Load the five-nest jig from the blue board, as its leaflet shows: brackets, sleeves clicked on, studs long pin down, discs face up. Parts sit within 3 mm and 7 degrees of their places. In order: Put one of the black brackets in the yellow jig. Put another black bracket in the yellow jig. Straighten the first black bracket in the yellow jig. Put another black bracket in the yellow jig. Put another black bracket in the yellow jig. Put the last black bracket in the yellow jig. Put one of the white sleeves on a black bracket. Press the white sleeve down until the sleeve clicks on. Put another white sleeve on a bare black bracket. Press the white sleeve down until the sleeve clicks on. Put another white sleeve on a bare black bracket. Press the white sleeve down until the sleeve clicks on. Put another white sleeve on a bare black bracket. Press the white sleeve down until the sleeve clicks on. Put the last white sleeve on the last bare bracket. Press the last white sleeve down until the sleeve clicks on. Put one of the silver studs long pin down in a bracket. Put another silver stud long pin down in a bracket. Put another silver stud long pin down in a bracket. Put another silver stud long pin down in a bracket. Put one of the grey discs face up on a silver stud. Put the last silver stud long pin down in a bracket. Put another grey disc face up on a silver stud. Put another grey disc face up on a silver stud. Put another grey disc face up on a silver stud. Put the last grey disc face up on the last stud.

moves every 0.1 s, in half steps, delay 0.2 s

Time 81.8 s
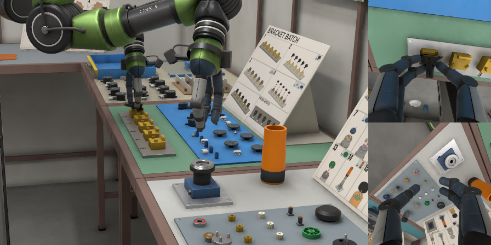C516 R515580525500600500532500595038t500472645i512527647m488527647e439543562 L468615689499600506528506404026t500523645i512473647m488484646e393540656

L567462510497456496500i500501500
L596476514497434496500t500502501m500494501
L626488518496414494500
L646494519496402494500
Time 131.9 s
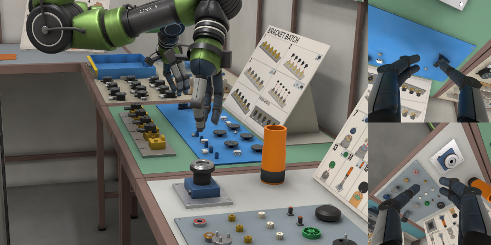C516 R515580525500600500532500595038t500472645i512527647m488527647e439543562 L500609709519598506468500595038t500528645i512473646m488472647e413543669

L512540538494544524500
L506524519496524516500
L503512508
hold
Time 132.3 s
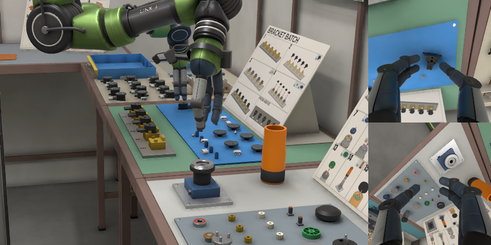C516 R515580525500600500532500595038t500472645i512527647m488527647e439543562 L502616718503600501505499600038t500528645i512473646m488472647e420542672

hold
hold
hold
hold
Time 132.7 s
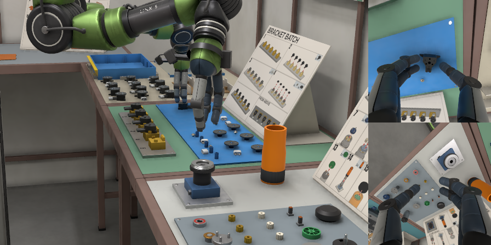C516 R515580525500600500532500595038t500472645i512527647m488527647e439543562 L502617719500600500508500600038t500528645i512473646m488472647e421542672

L500502500
L502508501
L502516501
L500520500
L498520499
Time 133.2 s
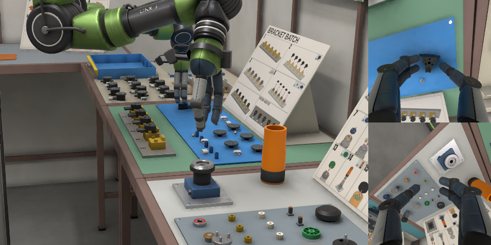C516 R515580525500600500532500595038t500472645i512527647m488527647e439543562 L502618719500600500508500600038t500528645i512473646m488472647e422542672

L498516499
hold
hold
L500500500
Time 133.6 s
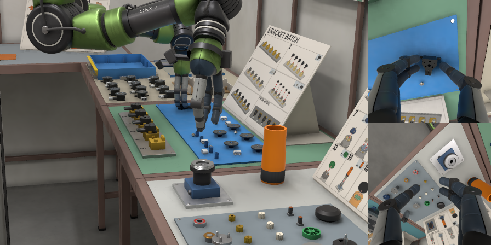C516 R515580525500600500532500595038t500472645i512527647m488527647e439543562 L502621719500600500508500600038t500528645i512473646m488472647e422542673

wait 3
Lt500497500i500504500m500504500
Lt500489500i500511500m500512500
Lt500497500i500502500m500502500
Lt500499500i500502500m500502500
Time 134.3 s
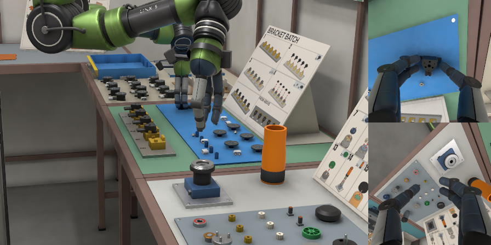C516 R515580525500600500532500595038t500472645i512527647m488527647e439543562 L502621719500600500508500600035t500527645i512475646m488474647e423542673

Lt500499500m500501500
Lt500493499i500506499m500506499
Lt500488497i500509498m500510498
Lt500487496i500512497m500510497
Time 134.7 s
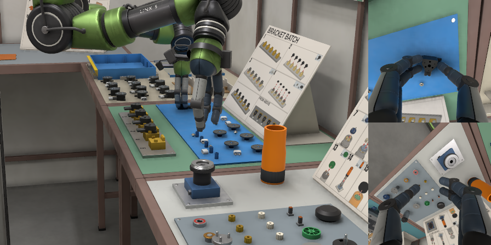C516 R515580525500600500532500595038t500472645i512527647m488527647e439543562 L502621719500600500508500600028t500523645i512478647m488479647e423542673

L498498499i500512496
L498488499503500495500t500488496i500513496m500508497
L496472498506498488500
L493446487509488478500
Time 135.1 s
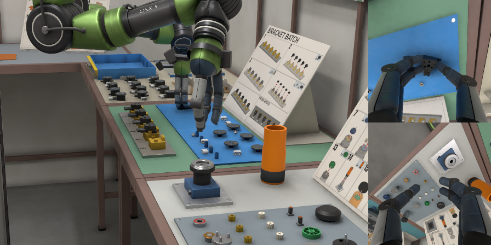C516 R515580525500600500532500595038t500472645i512527647m488527647e439543562 L502621719500600500508500600023t500521645i512478647m488483646e422542673

L490426472510474472500
L485428445506450467500
L484442422499428463500
L480464400487404464500
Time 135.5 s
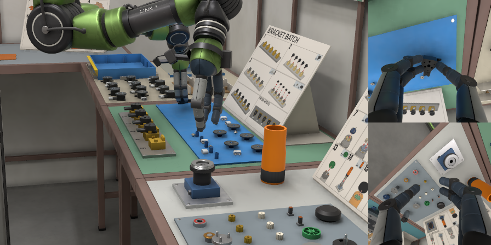C516 R515580525500600500532500595038t500472645i512527647m488527647e439543562 L502613716512599506500494600023t500521645i512479647m488483646e413543669

L478482385475388465500
L476492375463380467500
L476496373456378473500
L475496370448378478500
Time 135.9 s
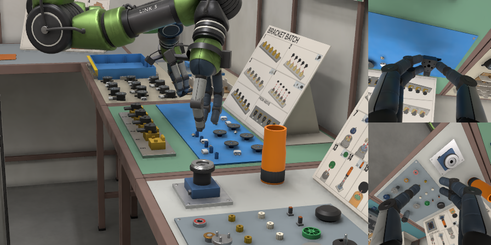C516 R515580525500600500532500595038t500472645i512527647m488527647e439543562 L500607701528596509451506587023t500521645i512479647m488483646e408543668

L475496370443378484500
L473498369438380489500
L475498370434380493500
L475500370433380499500
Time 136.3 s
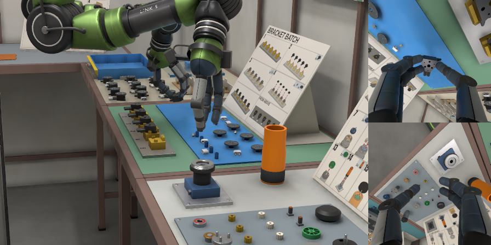C516 R515580525500600500532500595038t500472645i512527647m488527647e439543562 L497606680537593506412533533023t500521645i512479647m488483646e405543668

L476500368432380505500
L476500368435380514500
L476500368436380519500
L478502367442378526500
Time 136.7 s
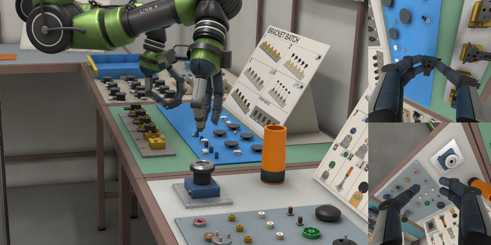C516 R515580525500600500532500595038t500472645i512527647m488527647e439543562 L494606660538593499414534461023t500521645i512479647m488483646e401542669

L478504367448376532500
L480506368458376537500
L478508372470380541500
L480512386482392540500
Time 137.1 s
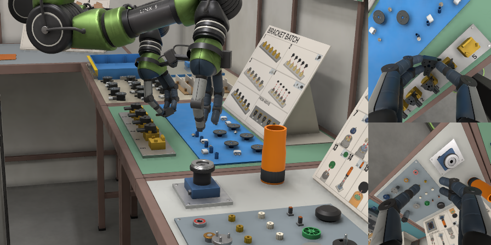C516 R515580525500600500532500595038t500472645i512527647m488527647e439543562 L491607639528596494457506410023t500521645i512479647m488483646e398542671

L484516404492410537500
L490520432501436532500
L495522457507462526500
L498518477505480516500
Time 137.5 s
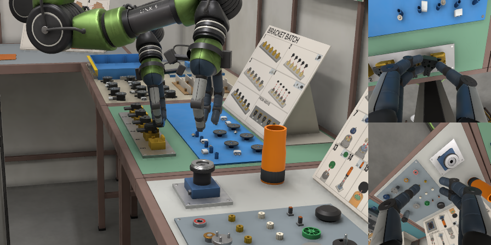C516 R515580525500600500532500595038t500472645i512527647m488527647e439543562 L488609622509600497513496401023t500521645i512479647m488483646e402542673

hold
hold
hold
hold
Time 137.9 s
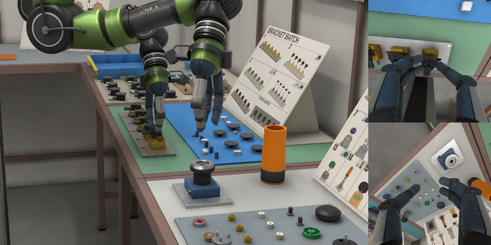C516 R515580525500600500532500595038t500472645i512527647m488527647e439543562 L487612618500600500526500403023t500521645i512479647m488483646e405543672

hold
hold
L500500500501496498500
L498502499502488496500
L498506499500484496500
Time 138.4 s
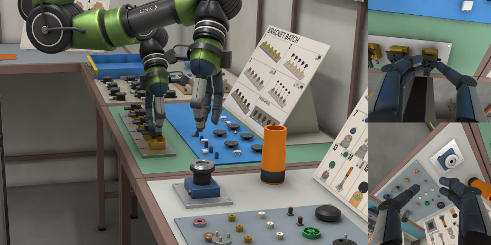C516 R515580525500600500532500595038t500472645i512527647m488527647e439543562 L487612618500600500526500403023t500521645i512479647m488483646e405543672

L496510500
L497514501501492498500
L497516501
L497516501
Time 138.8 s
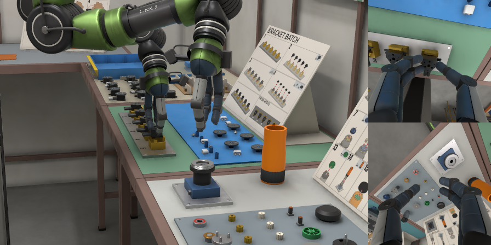C516 R515580525500600500532500595038t500472645i512527647m488527647e439543562 L487613618502600501532500405023t500521645i512479647m488483646e404543672

L497512501
hold
hold
L497502501
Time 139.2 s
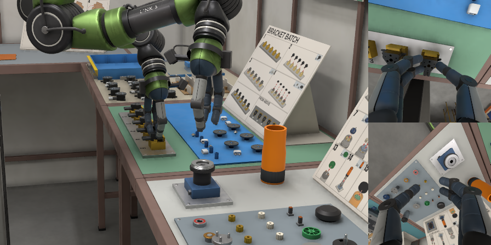C516 R515580525500600500532500595038t500472645i512527647m488527647e439543562 L487616618502600501534501406023t500521645i512479647m488483646e405543672

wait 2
Lt500493498i500507498m500504499
L497500501t500499500i500501500m500501500
L497496501t500501500i500499500m500499500
L499490502500502500500t500503500i500498500m500498500
L504474502500512500500t500504500i500496500m500496500
L511458505498526499500t500506500i500495500m500493500
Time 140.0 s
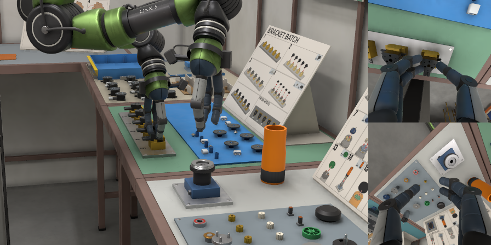C516 R515580525500600500532500595038t500472645i512527647m488527647e439543562 L487615618502600501533501406027t500523645i512477647m488481646e405543672

L524458510497550496500i500497500m500493500
L537470515497574492500
L551482519498596483500
L558490523498612477500
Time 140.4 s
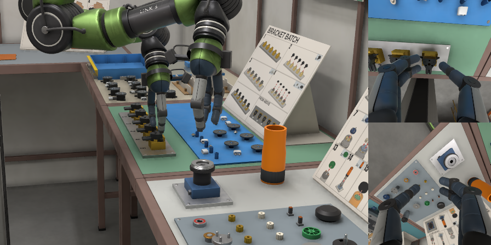C516 R515580525500600500532500595038t500472645i512527647m488527647e439543562 L491610619504600500512500401038t500528645i512473647m488474646e408543670

L562492523502622474500m500499500
L565492522507628474500
L565492522512628477500
L565494522517628480500
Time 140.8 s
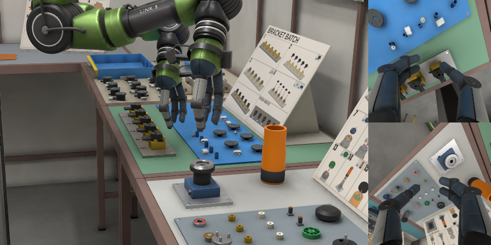C516 R515580525500600500532500595038t500472645i512527647m488527647e439543562 L501609623516599495451503413038t500529645i512473647m488473646e419543666

L565498522521626481500
L563504521523620485500
L555522519523606494500
L546538515523588503500
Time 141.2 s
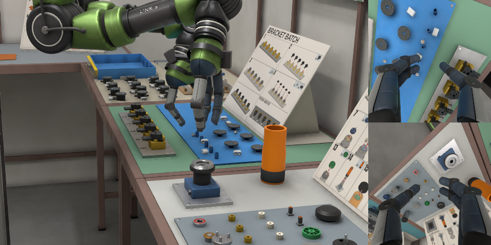C516 R515580525500600500532500595038t500472645i512527647m488527647e439543562 L512608627522597491408518465039t500529645i512473647m488473646e433540662

L533544510521562520500
L522540505520538535500
L512526502517520538500
L506512501511510526500
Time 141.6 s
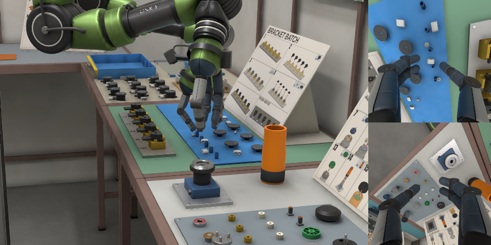C516 R515580525500600500532500595038t500472645i512527647m488527647e439543562 L518615629512599495401512507039t500529645i512473647m488473646e450534656

L499504502506504514500
hold
hold
hold
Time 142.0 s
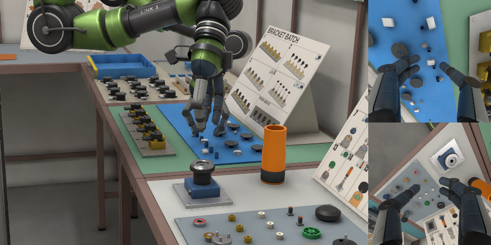C516 R515581525500600500532500595038t500472645i512527647m488527647e439543562 L519617629500600500401500511039t500529645i512473647m488473646e461527652

hold
hold
hold
L497498501
